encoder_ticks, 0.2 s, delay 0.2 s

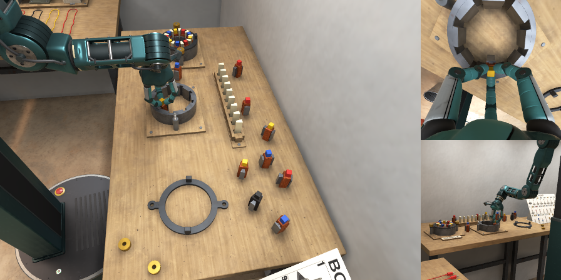R joints 10 14 78 41 -98 79, 460 10 80, 5 3 -100, 5 -100 -3, 10, tips 0 -14 151, 12 7 151, -10 6 150. Torso joints 844. Base. Camera 383 -616 665, 23 58 -78, 95 -32 5
2165,2204,2936,2518,936,2950,10,0,-14,151,12,7,151,-10,6,150,844,0,0,2048

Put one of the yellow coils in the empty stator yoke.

2165,2205,2929,2518,940,2946,0,0,-11,149,9,4,149,-7,4,149,844,0,0,2048
